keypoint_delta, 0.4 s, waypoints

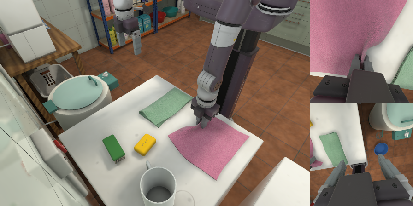R -119 396 710, 0 100 0, -69 0 72, 94. L 171 622 478, 2 100 -2, -67 3 74, 14. Camera 637, -3 72 69, 100 4 0

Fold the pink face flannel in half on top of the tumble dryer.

R500500499 L506502495506500493494500506
